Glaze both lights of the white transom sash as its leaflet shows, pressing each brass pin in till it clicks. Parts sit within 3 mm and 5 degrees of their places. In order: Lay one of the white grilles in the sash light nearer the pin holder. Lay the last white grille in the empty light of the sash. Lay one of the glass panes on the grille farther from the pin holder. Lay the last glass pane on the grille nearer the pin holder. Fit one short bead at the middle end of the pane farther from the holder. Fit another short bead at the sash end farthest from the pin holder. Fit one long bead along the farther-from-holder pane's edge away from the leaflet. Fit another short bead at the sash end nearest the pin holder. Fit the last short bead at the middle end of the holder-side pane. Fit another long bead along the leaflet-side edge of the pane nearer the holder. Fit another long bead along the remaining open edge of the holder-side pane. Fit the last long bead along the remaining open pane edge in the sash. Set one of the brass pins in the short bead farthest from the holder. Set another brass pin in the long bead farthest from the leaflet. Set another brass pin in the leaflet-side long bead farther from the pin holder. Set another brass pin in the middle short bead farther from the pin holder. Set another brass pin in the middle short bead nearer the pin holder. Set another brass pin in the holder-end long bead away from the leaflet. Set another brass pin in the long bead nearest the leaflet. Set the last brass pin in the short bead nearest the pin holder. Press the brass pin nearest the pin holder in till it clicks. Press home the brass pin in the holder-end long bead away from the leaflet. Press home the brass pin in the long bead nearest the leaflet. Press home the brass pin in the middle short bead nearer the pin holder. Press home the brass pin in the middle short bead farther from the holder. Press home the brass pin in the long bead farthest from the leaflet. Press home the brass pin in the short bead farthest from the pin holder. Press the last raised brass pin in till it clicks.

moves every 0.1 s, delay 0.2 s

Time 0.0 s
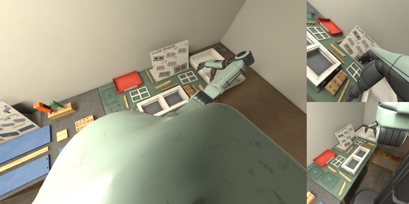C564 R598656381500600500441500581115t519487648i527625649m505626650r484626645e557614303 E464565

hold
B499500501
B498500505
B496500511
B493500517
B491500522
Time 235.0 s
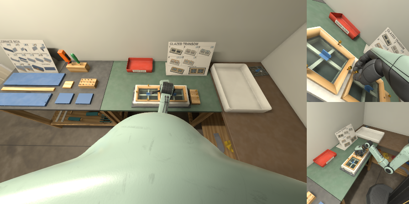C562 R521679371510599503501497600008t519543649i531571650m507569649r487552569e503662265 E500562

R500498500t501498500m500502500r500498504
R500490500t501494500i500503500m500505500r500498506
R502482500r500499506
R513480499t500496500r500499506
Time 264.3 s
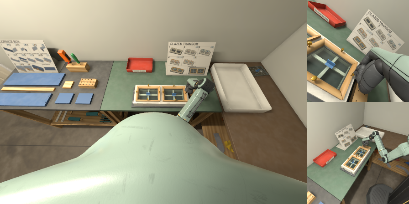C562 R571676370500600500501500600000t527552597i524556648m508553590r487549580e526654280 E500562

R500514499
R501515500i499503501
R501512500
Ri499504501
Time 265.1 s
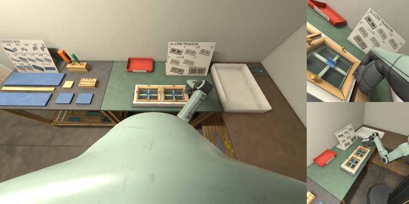C561 R571679371500600501501499600000t527552597i523555648m508553590r487549580e525655279 E500562

R501487499i499504501
R497481498i500501500
R491481494i500498499
R478486484i500497499
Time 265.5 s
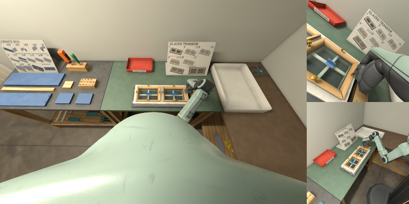C562 R570674370500600500501500600000t527553597i523560650m508553590r487549580e525654279 E500562

R466492475i501496499
R458498470
R456502470i500499500
R465506476i500501501
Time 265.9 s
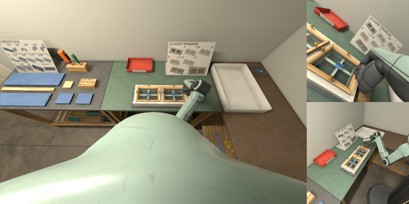C562 R555670359501600501501499600000t527553597i524556648m508553590r487548580e517659272 E500562

R477508484
R489509493
R497510499
R500510500
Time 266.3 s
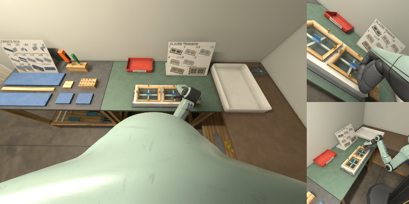C562 R546673353501600501501499600000t527552597i524557649m508553590r487548580e510662263 E500562

R500509500
R500509500
R500510499i499501500
R500512499
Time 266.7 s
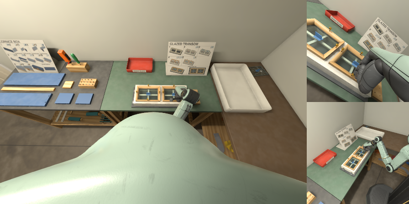C562 R546676353500600501501499600000t527552597i524556649m508553590r487548580e509662262 E500562

R500514499i499502501
R500511499i499503501
hold
hold
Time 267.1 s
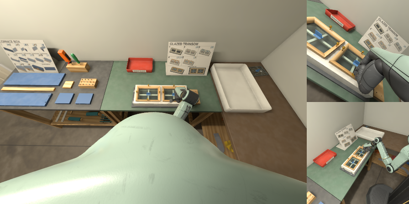C562 R546679354500600501501499600000t527552597i523557649m508553590r487548580e508662260 E500562

R500497499
R500489500
R500483502
R499482506i500499500
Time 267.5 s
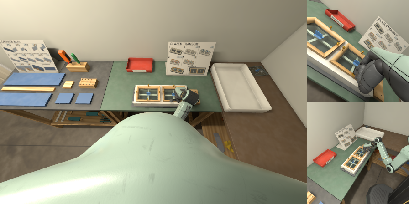C562 R546677353500600500501500600000t527553597i523559649m508553590r487548580e508662261 E500562

R500485517
R501491531
R501495544
R501498551
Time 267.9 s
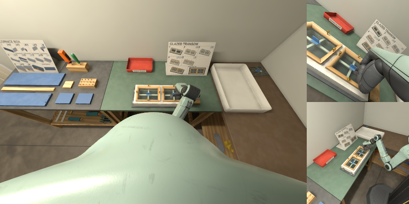C561 R546671361500600500501500600000t527553597i523557649m508553590r487548580e513660270 E500562

R500500552
R500502548
R500504535
R501506522
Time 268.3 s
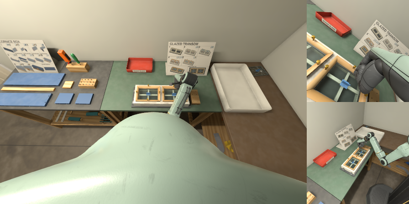C562 R546671382500600499501501600000t527552597i523557649m508553590r487548580e518654285 E500562

R500508511
R499509503
R499509499
R500509499
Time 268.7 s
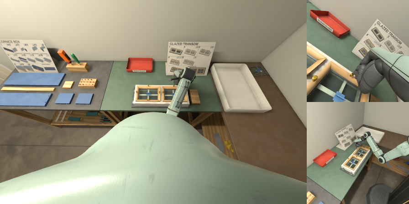C562 R547674389500600499501501600000t527552597i523557649m508553590r487548580e518653288 E500562

R501509500
R501510500
R500512499
R499514499
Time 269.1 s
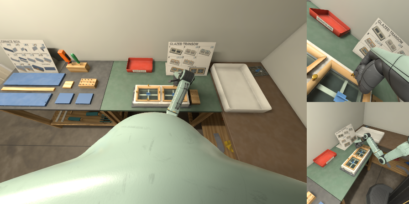C561 R547677389500600501501499600000t527552597i523556648m508553590r487548580e518653287 E500562

R499513498
Ri500503501
hold
R500505498
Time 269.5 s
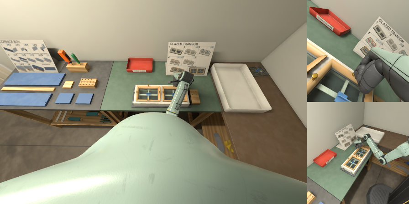C562 R547679389500600501501499600000t527552597i523557649m508553590r487548580e517654286 E500562

hold
Ri499502500
R500504499
R500496499
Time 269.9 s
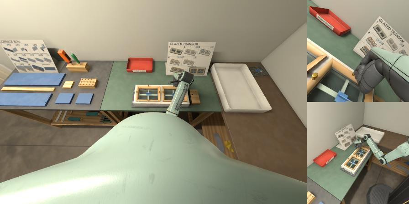C562 R547679389500600501501499600000t527552597i523557649m508553590r487548580e517654286 E500562

R499487499i499503501
R497481498i499503501
R493481495i500501500
R481485486
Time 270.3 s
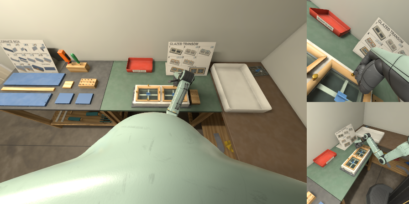C562 R546675388500600500501500600000t527552597i523559649m508553590r487548580e518653287 E500562

R467491476
R458497471
R456501469
R465504474
